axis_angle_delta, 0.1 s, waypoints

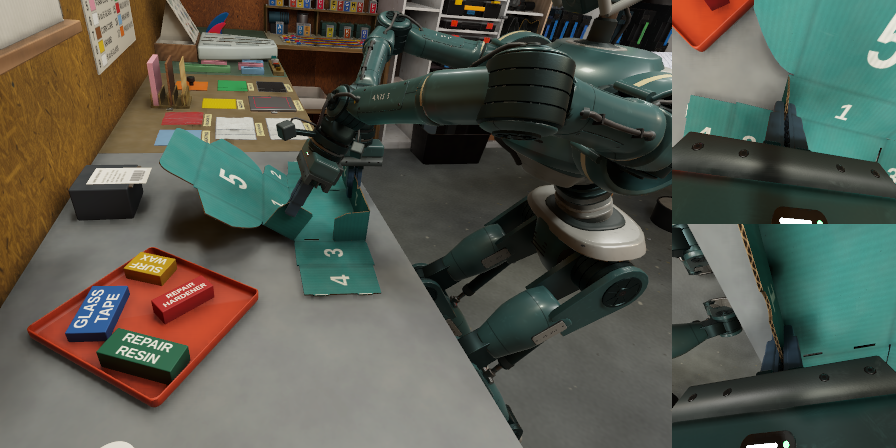R 436 -53 29, -1 3 -100, 100 7 0, 2. L 573 112 79, 43 9 -90, 11 -99 -4, 3. Base. Camera 575 746 460, -11 -83 -54, -99 8 9

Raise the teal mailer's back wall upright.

right position: 0.0 0.0 -1.3; rotation: -0.90 0.04 -0.44 0.4; gripper: 0.0
left position: -3.9 -1.5 -1.1; rotation: 0.15 -0.61 0.78 10.5; gripper: 0.4
base: 0.0 0.0 0.0
